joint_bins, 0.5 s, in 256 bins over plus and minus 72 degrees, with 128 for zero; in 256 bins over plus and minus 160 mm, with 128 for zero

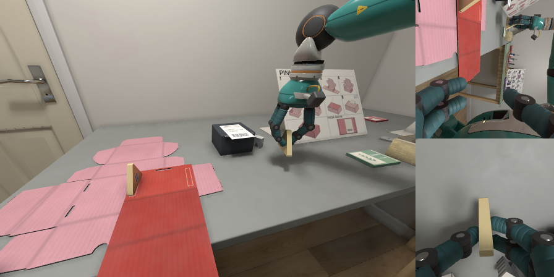R joints 93 49 -81 80 -88 79 140, 554 -166 890, 1 1 -100, 1 100 1, 7, tips 0 -12 145, 12 12 146, -12 12 147. L joints -29 52 25 120 -49 69 -86, 245 301 919, 31 -90 -31, 10 -29 95, 40, tips 0 29 145, 12 -28 147, -12 -29 146. Torso joints 467. Base. Head 6 25. Camera 199 10 1048, 90 9 -42, 10 -99 0

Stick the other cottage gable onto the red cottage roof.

133 107 128 128 125 129 136 0 128 128 128 128 128 128 128 128 128 128 128 128 128 128 128 128 82 128 128 128 128 128 128 128 128 128 128 128 128 128 128 128
